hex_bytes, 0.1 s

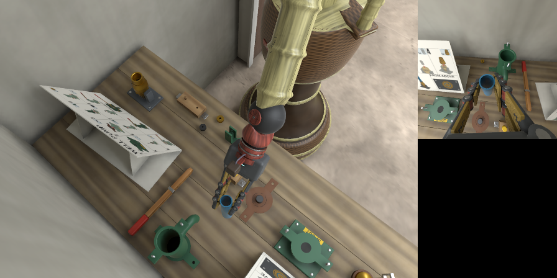R -7 895 198, -34 78 -52, -83 1 56, 30. Camera 1975, -5 92 39, 100 6 0

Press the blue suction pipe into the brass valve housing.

7B290F7BF7AF80A868FFF
